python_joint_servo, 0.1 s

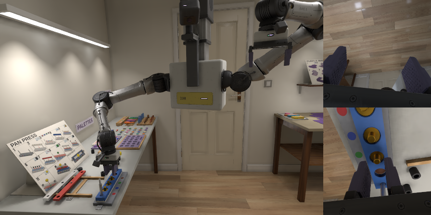R joints 67 58 -99 103 70 -65 30, 455 -327 858, 1 0 -100, 36 -93 0, 26. L joints -3 126 28 120 132 -90 41, 342 336 1348, 0 0 -100, 0 -100 0, 94. Torso joints 572. Base. Camera 1069 288 1333, -88 -44 -19, -44 90 -5
right.servo_j([1.168, 1.006, -1.734, 1.796, 1.218, -1.135, 0.523])
right.gripper.move(0.026)
left.servo_j([-0.051, 2.193, 0.496, 2.099, 2.312, -1.572, 0.708])
left.gripper.move(0.094)
torso.move(0.572)
base.move(0.000, 0.000, 0.000)

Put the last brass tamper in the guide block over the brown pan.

right.servo_j([1.218, 1.105, -1.702, 1.911, 1.255, -1.206, 0.525])
